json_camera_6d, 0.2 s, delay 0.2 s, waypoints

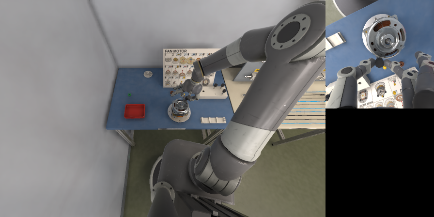R 170 -76 873, -8 44 89, -90 -42 12, 21, tips 0 -24 175, 30 101 173, 0 20 177, -30 106 171. Base. Camera 873, 0 -47 -88
{"arm": {"position": [0.170, -0.076, 0.873], "rotation": [-0.429, 0.792, -0.435, -0.899, -0.419, 0.124], "gripper": 0.021, "thumb": [0.000, -0.024, 0.175], "index": [0.030, 0.101, 0.173], "middle": [0.000, 0.020, 0.177], "ring": [-0.030, 0.106, 0.171]}, "base": [0.000, 0.000, 0.000]}

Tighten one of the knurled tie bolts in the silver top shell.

{"arm": {"position": [0.168, -0.077, 0.874], "rotation": [-0.695, 0.629, -0.348, -0.719, -0.589, 0.370], "gripper": 0.006, "thumb": [0.000, -0.020, 0.175], "index": [0.030, 0.101, 0.173], "middle": [0.000, 0.015, 0.175], "ring": [-0.030, 0.112, 0.167]}, "base": [0.000, 0.000, 0.000]}
